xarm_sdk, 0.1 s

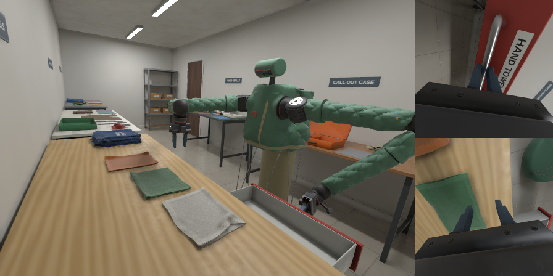R 762 1 963, 0 0 -100, -100 0 0, 50. L 375 515 699, 92 0 -40, 40 0 92, 14. Base. Camera 1214 944 1264, -54 -81 -24, -84 55 6
right.set_servo_cartesian([762.0, 1.0, 963.5, -179.7, 0.0, -90.1])
right.set_gripper_position(389)
left.set_servo_cartesian([374.8, 514.8, 699.3, 113.6, 0.1, 90.1])
left.set_gripper_position(107)
base.move(0.0, 0.0, 0.0)

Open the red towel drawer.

right.set_servo_cartesian([761.8, 1.0, 963.6, -179.8, 0.0, -90.1])
left.set_servo_cartesian([366.5, 515.1, 697.9, 114.3, 0.0, 90.2])
left.set_gripper_position(1)
base.move(0.1, 0.0, 0.0)
